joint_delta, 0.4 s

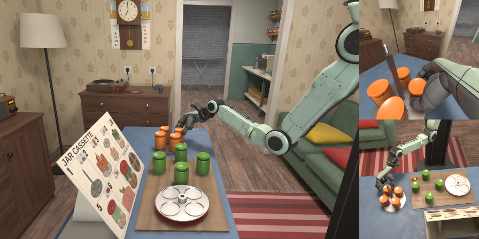R joints 48 20 86 7 -58 41, 592 -475 80, 56 12 -82, 20 -98 0, 53, tips 20 20 149, 31 90 150, 8 93 150, -13 51 67. Torso joints 664. Base. Camera 599 692 563, 0 -94 -33, -100 -1 2

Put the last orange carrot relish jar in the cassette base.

R500502514499485502518t500492500i500509500m500509500r500497508 B500500500
